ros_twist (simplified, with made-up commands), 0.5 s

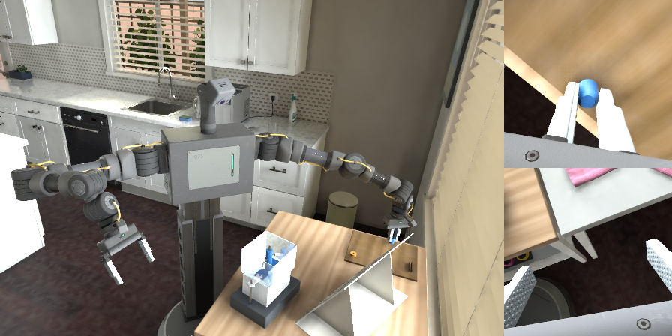R 479 -354 284, 47 33 -82, 58 -82 0, 110. L 370 802 36, 0 0 -100, -23 -97 0, 19. Base. Camera 1372 -379 1016, -83 36 -42, 38 92 4

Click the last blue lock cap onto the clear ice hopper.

right_twist: {linear: {x: 0.000, y: 0.000, z: 0.000}, angular: {x: 0.00, y: 0.00, z: 0.00}}
right_gripper: {position: 0.110}
left_twist: {linear: {x: 0.012, y: -0.065, z: 0.113}, angular: {x: -0.01, y: 0.00, z: 0.25}}
left_gripper: {position: 0.000}
cmd_vel: {linear: {x: 0.000, y: 0.000}, angular: {z: 0.000}}
